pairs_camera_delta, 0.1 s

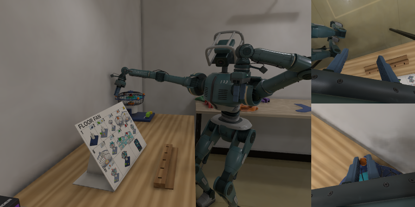R -327 -75 1544, -35 94 -1, -56 -20 80, 17. L 387 -26 868, 0 97 23, -68 17 -71, 68. Base. Camera 507, 0 -97 -23

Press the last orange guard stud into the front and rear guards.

R: position x=+2 y=+5 z=+2 grip=-17 | L: position x=+0 y=+0 z=+0 | base forward=+0 left=+0 turn_left=+0.0
